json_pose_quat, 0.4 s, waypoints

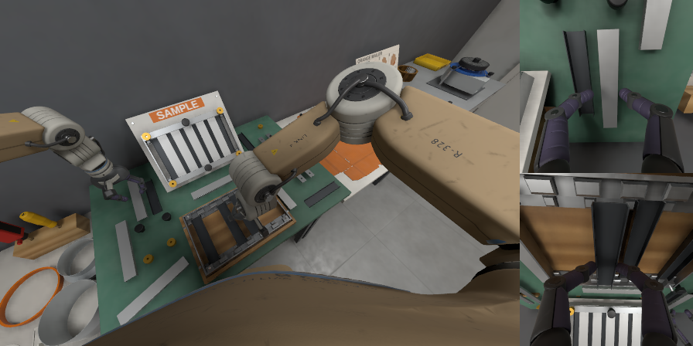R 329 14 59, 32 15 -93, -42 91 0, 27, tips 0 -22 145, 0 21 146. L 451 401 48, 0 0 -100, -44 90 0, 38, tips 0 28 146, 0 -27 146. Base. Camera 90 -7 597, 58 -8 -81, -14 -99 0
{"right": {"position": [0.329, 0.014, 0.059], "rotation": [0.177, -0.212, 0.960, 0.041], "gripper": 0.027, "thumb": [0.000, -0.022, 0.145], "index": [0.000, 0.021, 0.146]}, "left": {"position": [0.451, 0.401, 0.048], "rotation": [0.001, -0.227, 0.974, -0.001], "gripper": 0.038, "thumb": [0.000, 0.028, 0.146], "index": [0.000, -0.027, 0.146]}, "base": [0.000, 0.000, 0.000]}

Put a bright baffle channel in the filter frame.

{"right": {"position": [0.328, 0.014, 0.043], "gripper": 0.011, "thumb": [0.000, -0.011, 0.141], "index": [0.000, 0.004, 0.141]}, "left": {"position": [0.456, 0.410, 0.029], "rotation": [0.002, -0.220, 0.976, 0.003]}}
